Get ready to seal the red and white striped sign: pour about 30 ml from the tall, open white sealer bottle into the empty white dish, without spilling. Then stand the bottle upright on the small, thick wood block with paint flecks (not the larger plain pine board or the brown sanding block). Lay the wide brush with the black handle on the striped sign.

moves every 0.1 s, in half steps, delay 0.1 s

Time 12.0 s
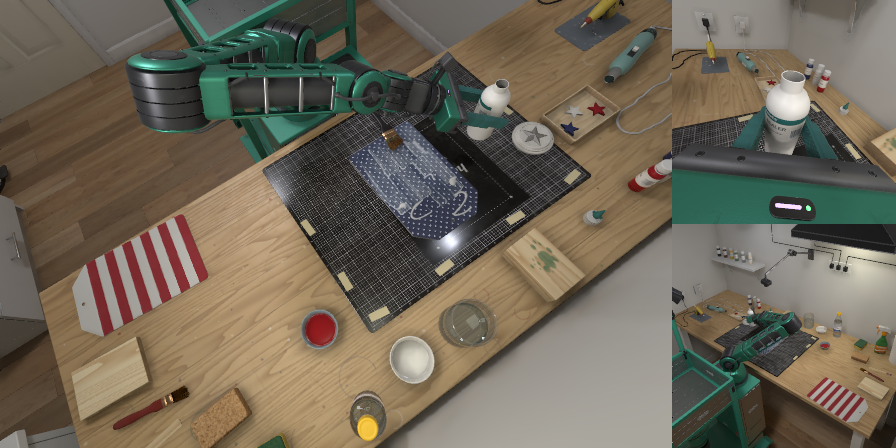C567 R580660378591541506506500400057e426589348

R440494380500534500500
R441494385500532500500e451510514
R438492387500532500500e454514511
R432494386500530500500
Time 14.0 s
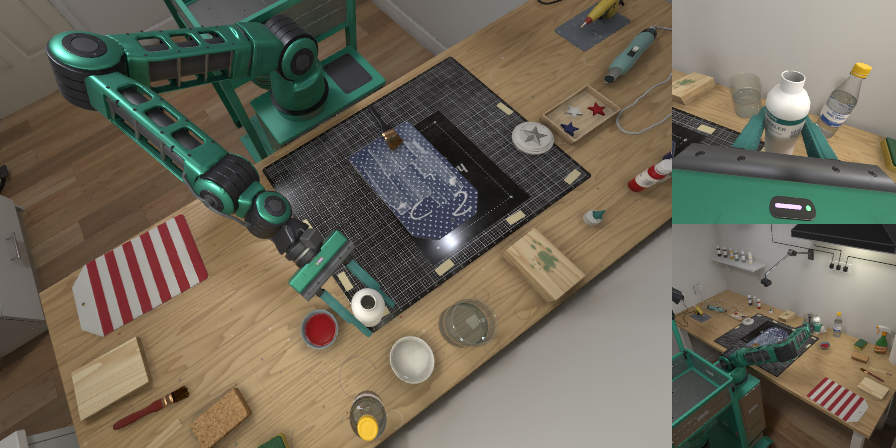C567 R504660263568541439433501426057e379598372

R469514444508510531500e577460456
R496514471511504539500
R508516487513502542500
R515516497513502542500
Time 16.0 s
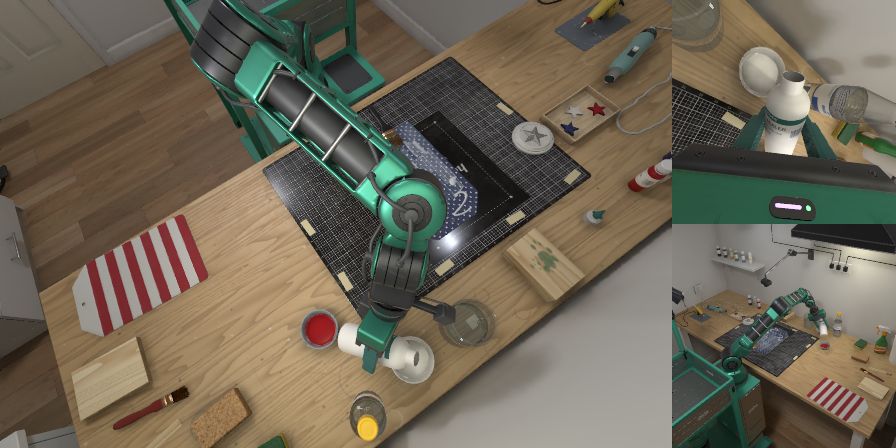C567 R503676251489590458452458423057e457577354

hold
hold
R497502502502500506500
R494506502505500511500
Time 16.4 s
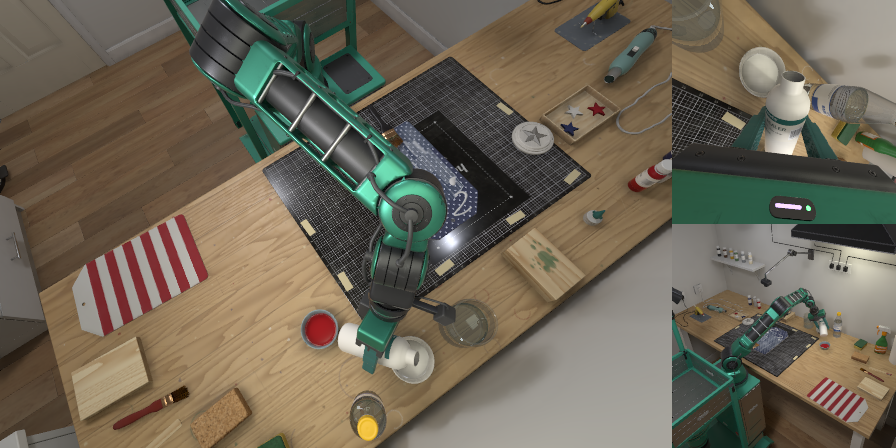C567 R503676251488590458452458423057e457577354

R494510505506500515500
R489510505507500520500
R491510504505500521500
R494506505505500516500
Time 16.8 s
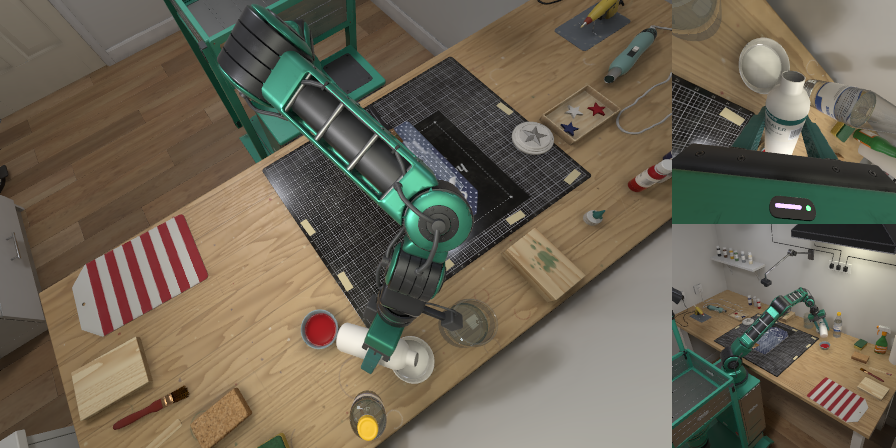C567 R502679251478590463457457421057e465581352

hold
hold
R495498504
hold
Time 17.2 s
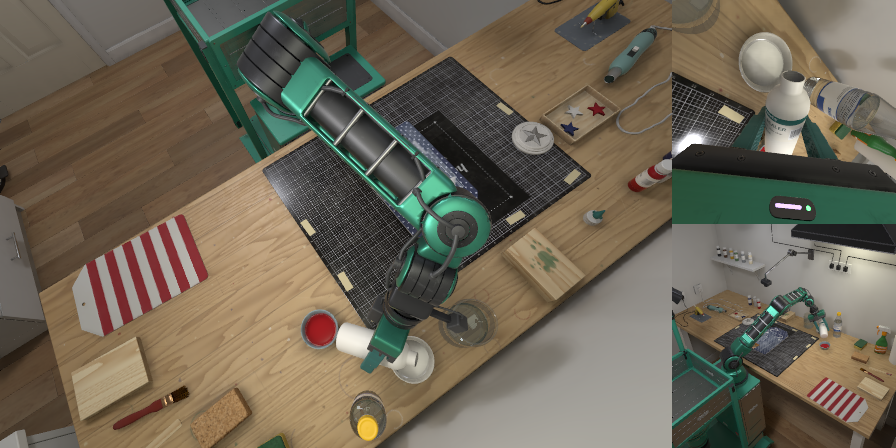C567 R502679251473589464460455420057e471583351

hold
hold
hold
hold
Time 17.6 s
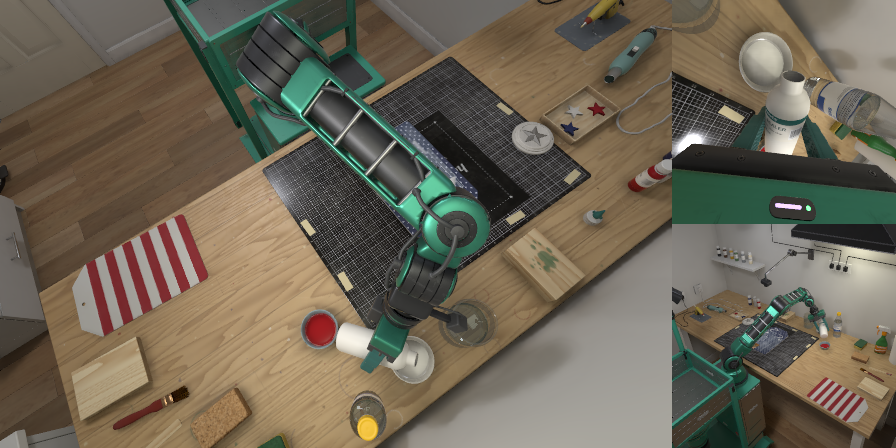C567 R502679251473589464460455420057e471583351

hold
hold
hold
hold
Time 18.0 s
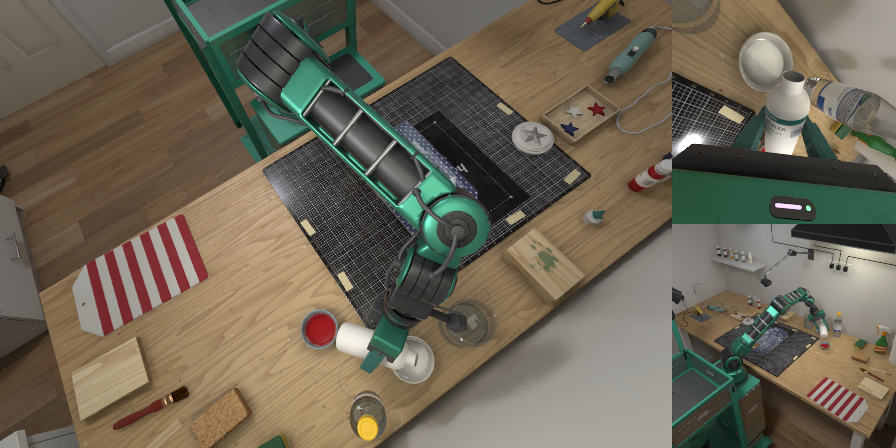C567 R501679251473589464460455420057e471583351

R495500504502500506500
R495502504503500510500
R496506505504500512500
R494502505503502510500e563540489
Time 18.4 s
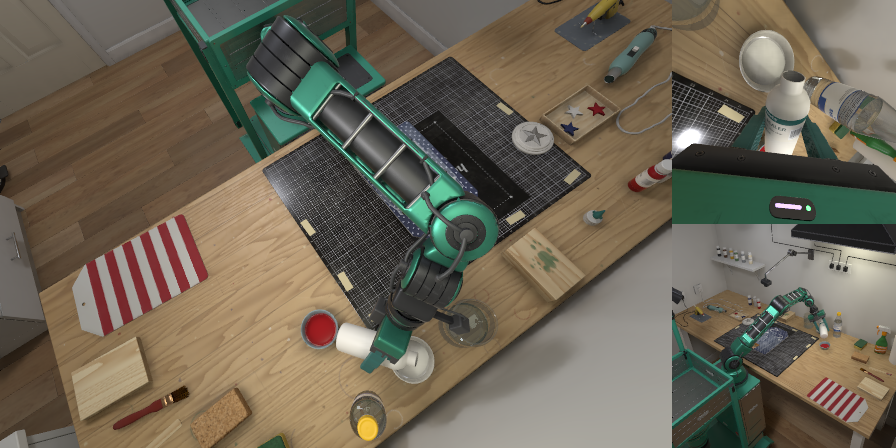C567 R501680251469588465462455419057e474584350

R496500505502500506500
R498496504500500503500
hold
hold
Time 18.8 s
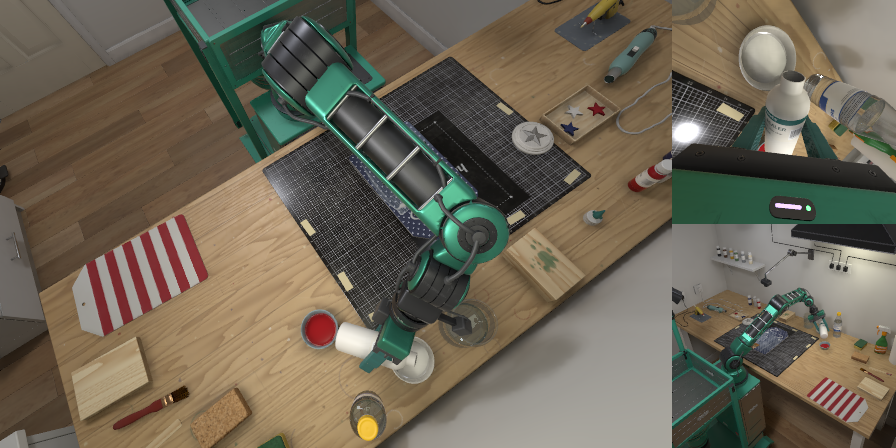C567 R501681251465587466463454419057e479586351

hold
hold
hold
R496498505
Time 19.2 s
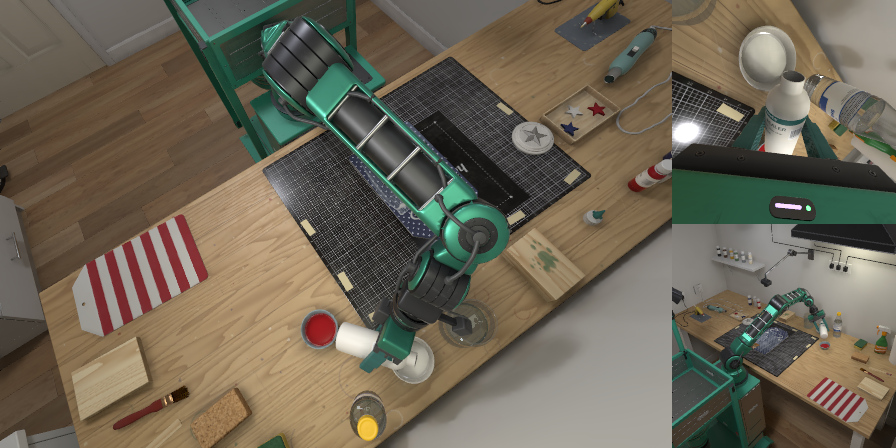C567 R501681251465587466463454419057e480586351

hold
R498498504
hold
hold
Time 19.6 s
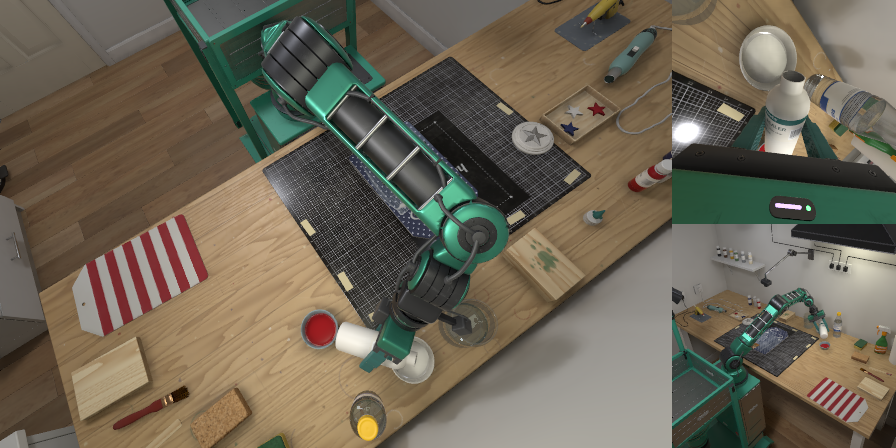C567 R501681251465587466463454419057e479586351

R495500504502500506500
R494504505504500509500e558544488
R496506505505500511500e565548490
R494502505503500510500e563548491
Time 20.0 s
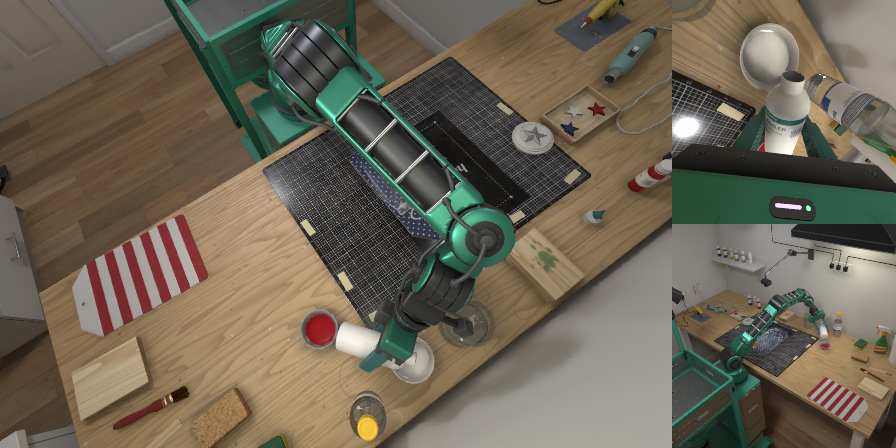C567 R500682251462586468465454418057e483587351

hold
R496498505500500503500
hold
R498498504
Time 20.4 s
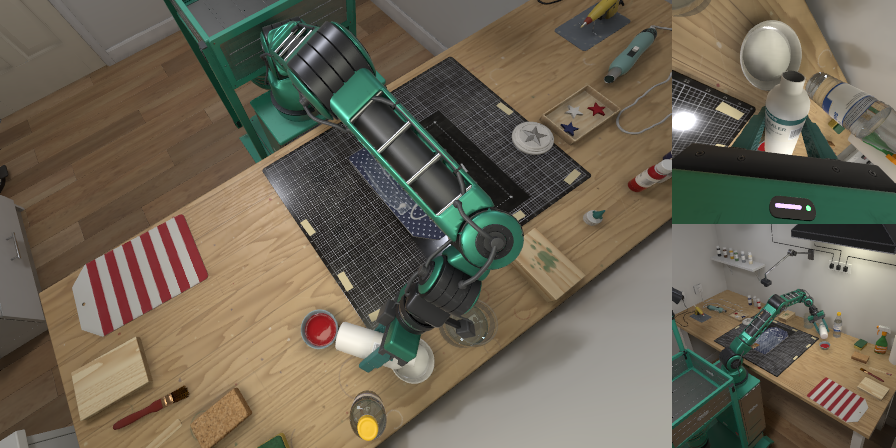C567 R500682252458585468467453418057e488589352

hold
hold
hold
hold
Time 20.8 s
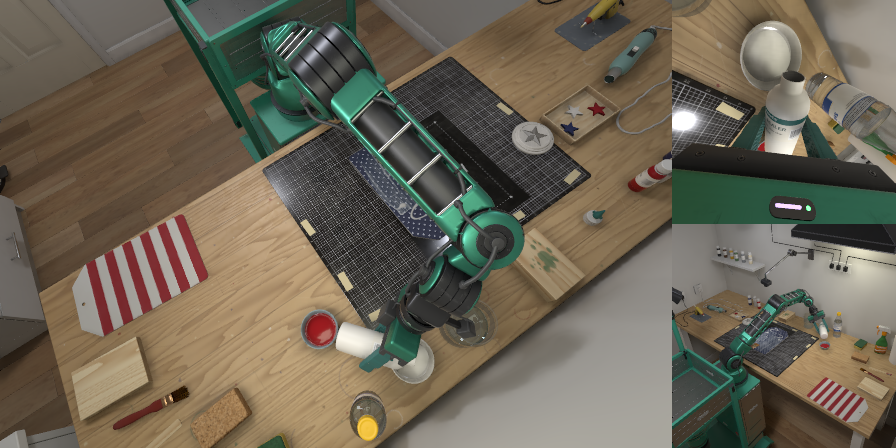C567 R500682251458585468467453418057e488589352

hold
hold
hold
hold
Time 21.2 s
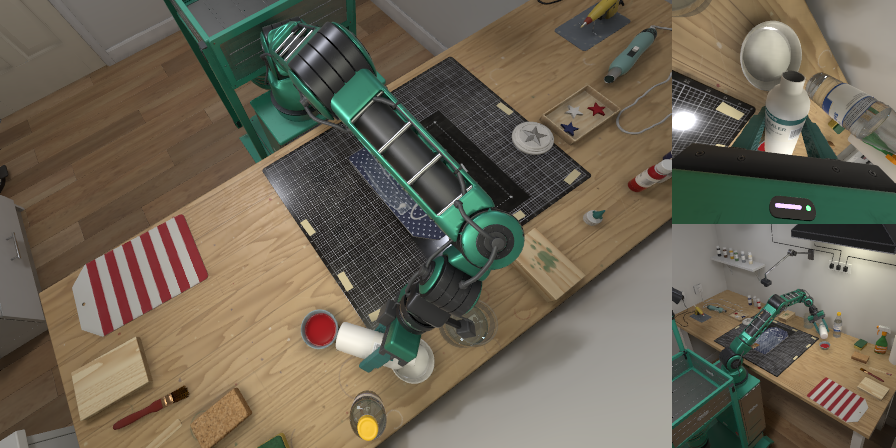C567 R500682252458585468467453418057e488589352

hold
hold
R496498505502500506500
R496498505504500509500e565556490
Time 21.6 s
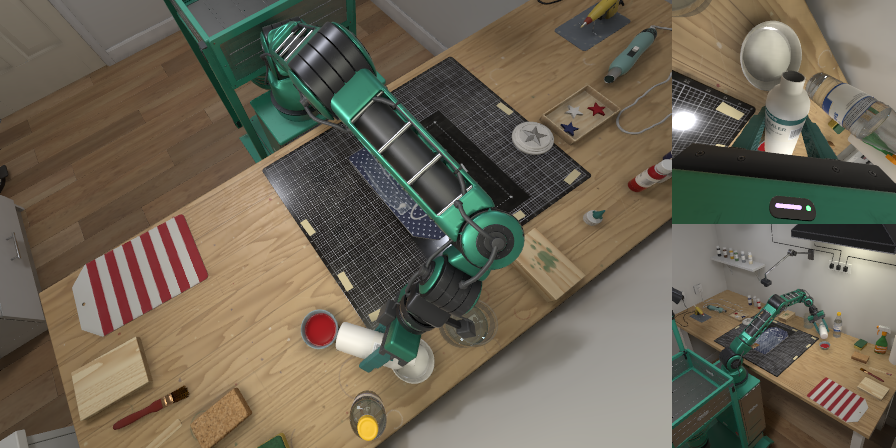C567 R500682252458585468467453418057e488589352

R501500504504500512500e574562493
R498496504503500510500e570564494
R498496504502502506500e553556491
R496496505500502503500
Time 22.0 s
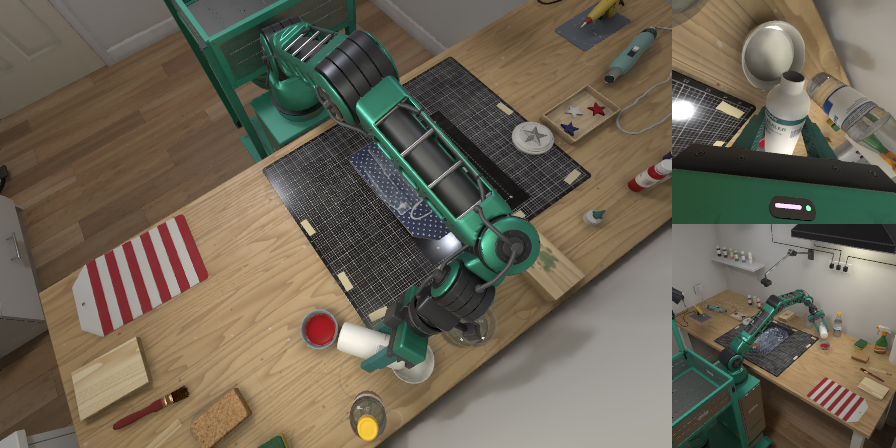C567 R500682251451582471471453416057e497594352

hold
hold
R494498505501500502500
R494496505504500505500
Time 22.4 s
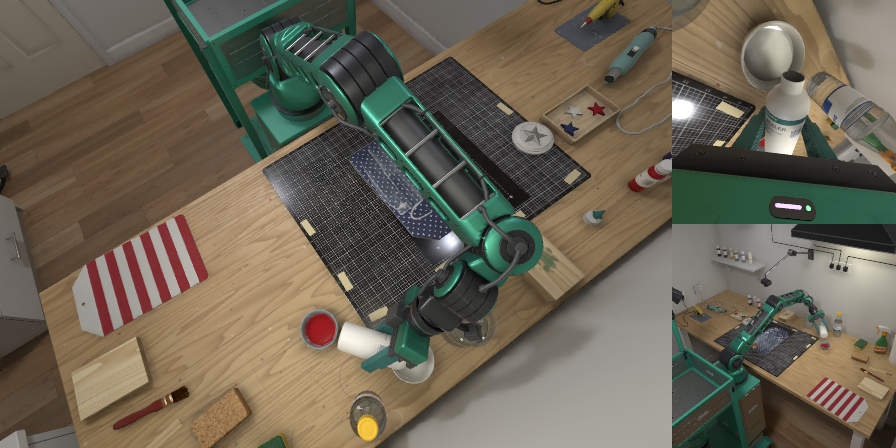C567 R500682252450582471471453417057e499594353

R495494506502500506500e551552495
R495492506502500506500e549548499
R495492506
hold
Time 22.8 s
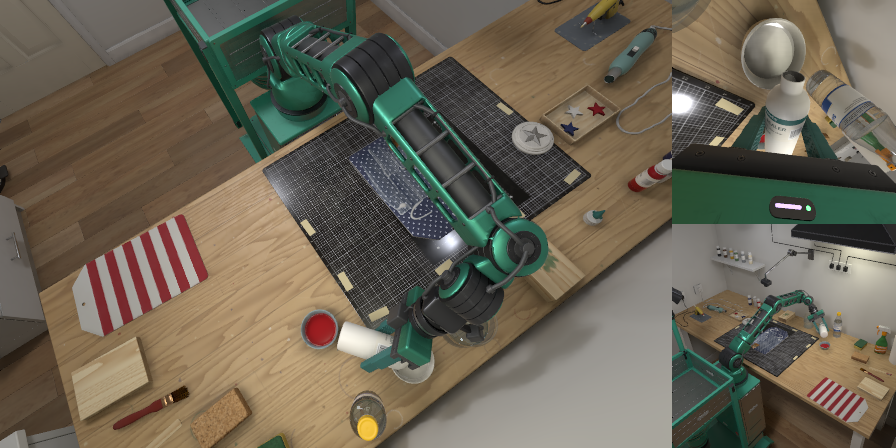C567 R500681252447580472473453416057e503596354

hold
hold
hold
hold
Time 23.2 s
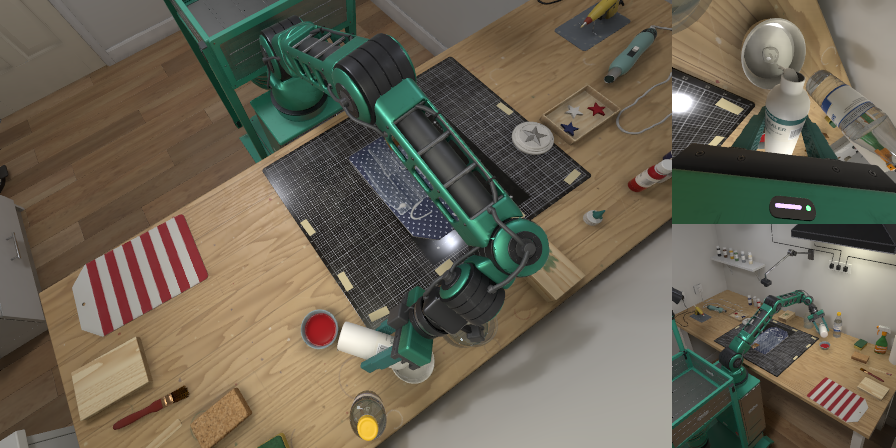C567 R500681252447580472473453416057e504597354

hold
hold
hold
hold
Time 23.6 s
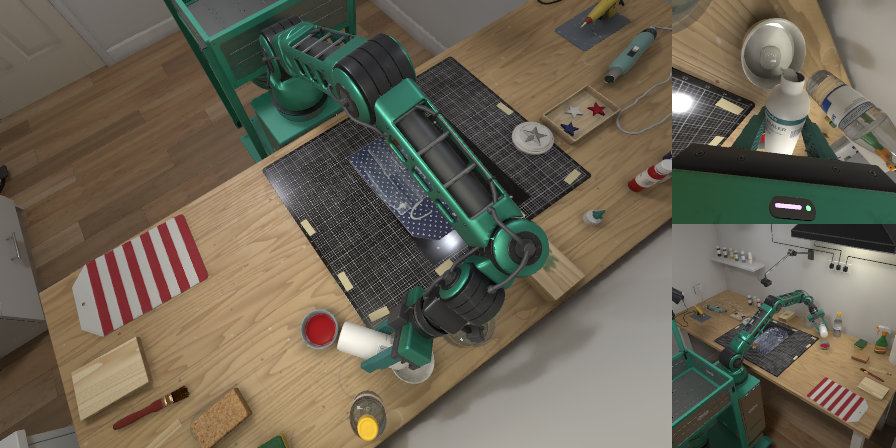C567 R500681252447580472473453416057e504597354

hold
hold
hold
hold
